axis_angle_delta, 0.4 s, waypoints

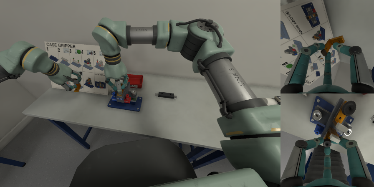R 473 37 160, 1 0 -100, -39 -92 0, 23, tips 0 -20 146, 17 9 146, -17 10 146. L 583 278 147, 52 -5 -85, -85 8 -53, 24, tips 0 26 147, 16 -7 148, -16 -7 148. Base. Camera 106 -10 504, 68 -10 -72, -15 -99 0

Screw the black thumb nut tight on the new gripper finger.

right position: 0.0 0.0 0.0; rotation: 0.19 0.07 -0.98 1.3; gripper: 0.7; thumb: 0.0 0.2 -0.1; index: -0.4 -0.2 -0.2; middle: 0.4 -0.3 -0.2
left position: 0.0 0.0 0.0; gripper: 1.0; thumb: 0.0 0.0 0.0; index: -0.8 0.1 -0.3; middle: 0.8 0.1 -0.3
base: 0.0 0.0 0.0
